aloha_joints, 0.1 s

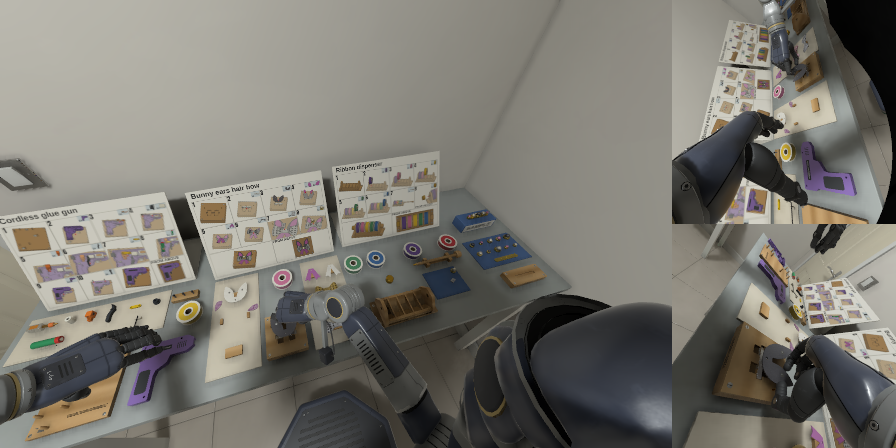R joints 36 -7 -58 104 25 -63 -62, 378 37 41, 27 8 -96, 26 95 16, 9, tips 18 30 107, 18 63 108, 7 44 66, -10 42 59, -21 41 53. L joints 100 23 -50 121 67 -115 -82, 310 353 179, 27 17 -95, -43 90 4, 96, tips 15 12 123, 21 -106 124, 4 -106 125, -13 -107 122, -28 -104 102. Torso joints 626. Base. Camera 109 -20 688, 66 -18 -73, -26 -96 0
[1.754, 0.404, -0.868, 2.104, 1.161, -2.014, -1.428, 1.00, 0.015, 0.012, 0.123, 0.021, -0.106, 0.124, 0.004, -0.106, 0.125, -0.013, -0.107, 0.122, -0.028, -0.104, 0.102, 0.628, -0.124, -1.016, 1.822, 0.439, -1.105, -1.081, 0.09, 0.018, 0.030, 0.107, 0.018, 0.063, 0.108, 0.007, 0.044, 0.066, -0.010, 0.042, 0.059, -0.021, 0.041, 0.053, 0.626, 0.000, 0.000, 0.000]

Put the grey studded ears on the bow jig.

[1.754, 0.404, -0.868, 2.104, 1.161, -2.014, -1.428, 1.00, 0.015, 0.012, 0.123, 0.021, -0.106, 0.124, 0.004, -0.106, 0.125, -0.013, -0.107, 0.122, -0.028, -0.104, 0.102, 0.626, -0.086, -1.036, 1.806, 0.449, -1.114, -1.037, 0.00, 0.018, 0.032, 0.105, 0.018, 0.058, 0.106, 0.006, 0.044, 0.066, -0.010, 0.042, 0.058, -0.021, 0.041, 0.053, 0.626, 0.000, 0.000, 0.000]
